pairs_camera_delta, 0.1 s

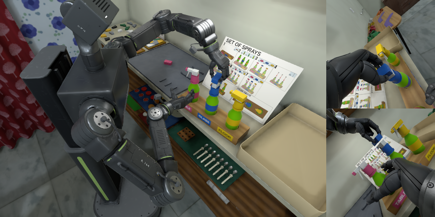R 90 -86 905, 18 -70 69, 98 10 -15, 81, tips 13 -11 103, 18 89 104, 3 89 105, -10 90 102, -23 85 87. L 230 -130 813, 4 70 71, -76 -44 48, 23, tips 13 -20 104, 19 -56 105, 4 -56 105, -9 -36 47, -18 -35 42. Base. Camera 1569, -4 -70 -71

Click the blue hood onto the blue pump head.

R: position x=+0 y=+0 z=+0 thumb thumb_x=+0 thumb_y=+0 thumb_z=+0 index index_x=+0 index_y=+1 index_z=+0 middle middle_x=+0 middle_y=+0 middle_z=+0 ring ring_x=+0 ring_y=+1 ring_z=+0 little little_x=+0 little_y=+2 little_z=-1 | L: position x=+0 y=+0 z=+0 rotation rx=-0.1 ry=-0.1 rz=+0.0 grip=-15 thumb thumb_x=+3 thumb_y=-26 thumb_z=-9 index index_x=-1 index_y=+12 index_z=-4 middle middle_x=+1 middle_y=+11 middle_z=-4 ring ring_x=+0 ring_y=+0 ring_z=+0 little little_x=+0 little_y=+0 little_z=+0 | base forward=+0 left=+0 turn_left=+0.0
